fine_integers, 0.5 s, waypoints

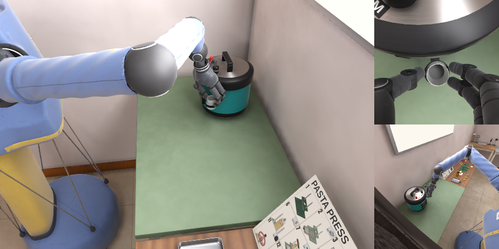R 796 -189 146, 28 13 -95, 51 -86 3, 42, tips 0 -33 177, 15 31 178, -15 32 179. Base. Camera 393 -1173 916, 21 72 -66, 95 -31 -3
79558,-18850,14592,-29452,-8098,-4688,4167,0,-3276,17654,1517,3105,17790,-1517,3177,17869,0,0,0

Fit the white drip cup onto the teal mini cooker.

79262,-19115,15551,-29455,-8102,-4694,4994,0,-3735,17649,1517,3586,17786,-1517,3541,17770,5,3,1
